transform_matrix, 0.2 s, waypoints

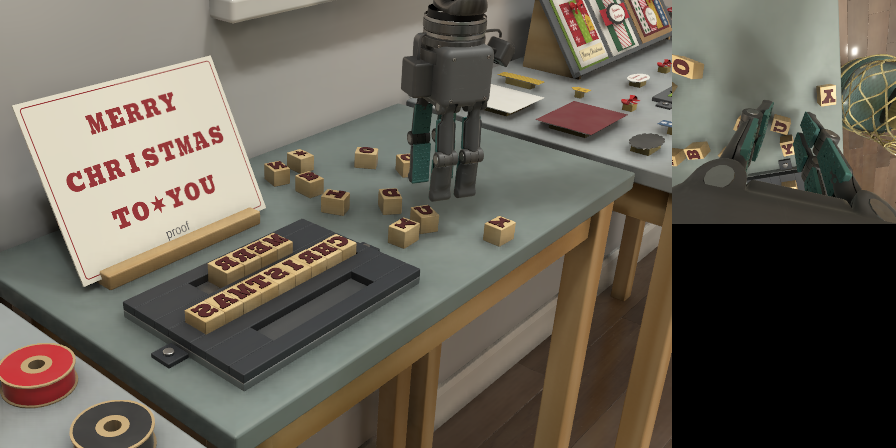R 631 30 824, 0 0 -100, -100 7 0, 39. Camera -105 499 1195, 81 -38 -45, -41 -91 2
matrix: -0.070 -0.998 -0.005 0.631 -0.998 0.070 0.001 0.030 -0.001 0.005 -1.000 0.824; gripper: 0.039

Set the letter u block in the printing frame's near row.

matrix: -0.065 -0.998 -0.005 0.631 -0.998 0.065 0.001 0.029 -0.001 0.005 -1.000 0.810
